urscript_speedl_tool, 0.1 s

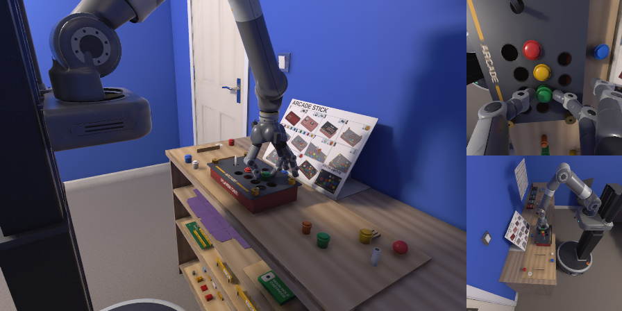R 111 384 832, 0 100 0, 93 0 36, 31, tips 0 -28 175, 30 95 176, 0 26 178, -30 94 176. Base. Camera 477, 0 36 93, 100 -1 0

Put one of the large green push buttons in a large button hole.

speedl(in_tool([-0.004, 0.003, -0.010, 0.00, 0.00, 0.00]), a=5)
rq_move(194)
set_thumb([0.000, -0.010, 0.001])
set_index([0.000, 0.000, 0.000])
set_middle([0.000, 0.000, 0.000])
set_ring([0.000, 0.000, 0.000])
set_base([0.000, 0.000, 0.00])
